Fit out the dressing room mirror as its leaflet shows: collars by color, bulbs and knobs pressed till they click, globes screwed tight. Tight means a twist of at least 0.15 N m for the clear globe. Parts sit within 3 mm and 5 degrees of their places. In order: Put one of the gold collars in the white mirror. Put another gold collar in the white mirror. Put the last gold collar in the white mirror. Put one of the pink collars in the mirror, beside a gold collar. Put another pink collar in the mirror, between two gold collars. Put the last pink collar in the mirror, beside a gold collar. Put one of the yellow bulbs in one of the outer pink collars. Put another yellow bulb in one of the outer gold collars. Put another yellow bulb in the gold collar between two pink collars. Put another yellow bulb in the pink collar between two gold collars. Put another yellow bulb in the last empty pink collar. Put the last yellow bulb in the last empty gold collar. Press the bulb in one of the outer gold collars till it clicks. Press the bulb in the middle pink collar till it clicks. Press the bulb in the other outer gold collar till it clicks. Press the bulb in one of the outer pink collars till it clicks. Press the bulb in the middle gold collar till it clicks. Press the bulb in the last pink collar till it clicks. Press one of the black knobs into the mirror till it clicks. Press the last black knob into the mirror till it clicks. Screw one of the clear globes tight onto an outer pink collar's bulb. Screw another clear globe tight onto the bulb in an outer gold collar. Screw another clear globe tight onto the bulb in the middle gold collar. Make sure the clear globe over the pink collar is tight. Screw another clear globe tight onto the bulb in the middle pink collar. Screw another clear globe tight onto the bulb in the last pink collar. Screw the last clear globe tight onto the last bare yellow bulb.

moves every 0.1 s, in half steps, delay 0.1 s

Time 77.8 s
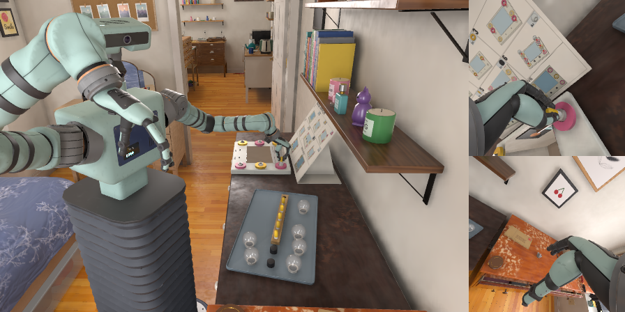C526 R456555366500600500588500452081t513490603i518589604m503590605e375552365 L547661576492600505401493487005t515472604i518454605m504457605e459625600

hold
Lt500496499i499503499m500501499
L497496501500498500500t500499500i500501500
L497496501500496500500t500501500i500499500m500499500
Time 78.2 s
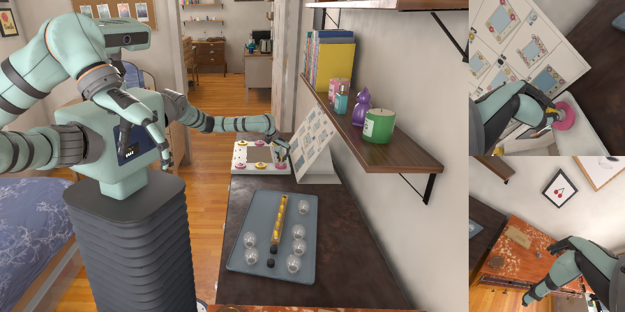C526 R456555366500600500588500452081t513490603i518589604m503590605e375552365 L547662576492600505401493487005t515472604i518454605m504457605e459625600

Lt500501500i500499500m500498500
L497498501500496500500t500502500i500498500
Lt500502500i500497500m500497500
L498494499t500505500i500493500m500492500
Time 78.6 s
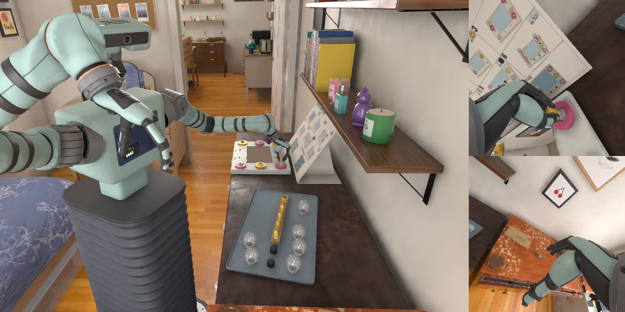C526 R456555366500600500588500452081t513490603i518589604m503590605e375552365 L547662576492600504402493484008t514474605i518452606m504455605e459625600

L498486499t499510500i500488500m500486500e502504497
L499474502t499515500i500484500m500482500e504498500
L498462496t499512500i500487500m500484500
L496450473t499506500
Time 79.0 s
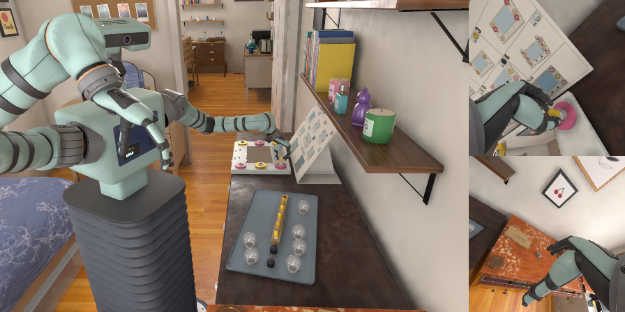C526 R456555366500600500588500452081t513490603i518589604m503590605e375552365 L547659576492600504402493484029t514483605i518441606m504443605e460625600

L492450445499502497500
L489468413499506497500
L485492389498510499500
L485504382497512498500
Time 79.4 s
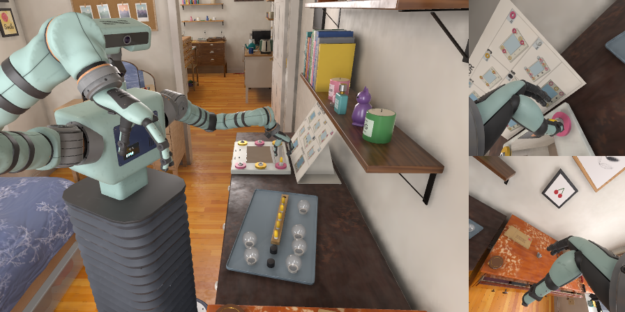C526 R456555366500600500588500452081t513490603i518589604m503590605e375552365 L545651564494600504401494485044t513489605i518433606m504433605e464623599

L484510383495514497500e532532454
L484512383495514497500
L485512382496514495500
L484512383496514495500
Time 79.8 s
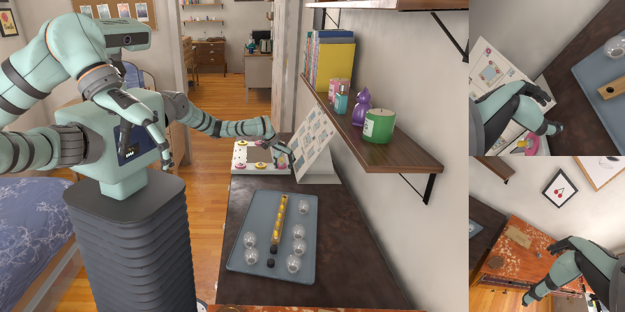C526 R456555366500600500588500452081t513490603i518589604m503590605e375552365 L542653538496600503400496495044t513489605i518433606m504433605e472629589

L484512383495514497500
L487514394497512498500
L489514410497510498500
L490512437497506498500
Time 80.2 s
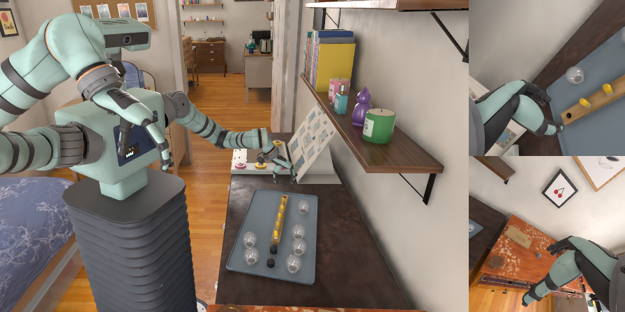C526 R456555366500600500588500452081t513490603i518589604m503590605e375552365 L540657513499600501400499505044t513489605i518433606m504433605e479635574

L492510464
L495504485498502499500
hold
L499498502
